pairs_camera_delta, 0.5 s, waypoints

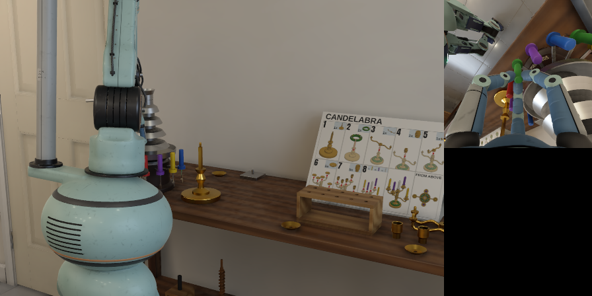R -292 18 1961, 1 97 23, 34 -22 92, 10, tips 0 -13 145, 13 7 145, -9 5 145. Base. Camera 626, 0 -97 -24

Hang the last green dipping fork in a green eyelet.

position x=+0 y=+5 z=+1 rotation rx=+0.1 ry=+0.0 rz=+0.0 grip=-10 thumb thumb_x=+0 thumb_y=+6 thumb_z=-3 index index_x=-9 index_y=-5 index_z=-5 middle middle_x=+8 middle_y=-3 middle_z=-4 | base forward=+0 left=+0 turn_left=+0.0
